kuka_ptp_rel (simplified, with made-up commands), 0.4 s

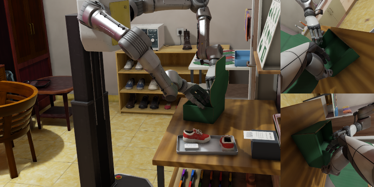R joints 67 46 -115 98 -49 -26 76, 585 -56 92, 70 7 -71, -5 100 5, 57, tips 14 19 133, 25 92 135, 6 92 135, -11 93 131. L joints 83 50 -126 104 53 3 1, 589 142 93, 22 -1 -97, 7 100 0, 30, tips 15 -26 134, 25 -73 135, 6 -71 135, -12 -70 131. Torso joints 901. Base. Camera 1005 -1644 673, -41 86 -30, 91 42 -5

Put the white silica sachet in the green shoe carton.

R: PTP_REL {A1 0.88, A2 5.81, A3 -1.52, A4 8.19, A5 9.33, A6 -5.99, A7 2.21}
R: GRIP(67.2)
R: SET_thumb({thumb_x -0.5, thumb_y -3.1, thumb_z 0.2})
L: PTP_REL {A1 -21.02, A2 18.56, A3 24.86, A4 12.12, A5 -11.14, A6 -9.08, A7 -1.03}
L: GRIP(40.2)
L: SET_thumb({thumb_x 0.0, thumb_y 1.1, thumb_z 0.3})
L: SET_index({index_x -0.2, index_y -2.1, index_z 0.1})
L: SET_middle({middle_x 0.0, middle_y -2.7, middle_z 0.3})
L: SET_ring({ring_x 0.0, ring_y -3.5, ring_z 0.0})
SET_base({forward 0.1, left -0.2, turn_left -0.05})
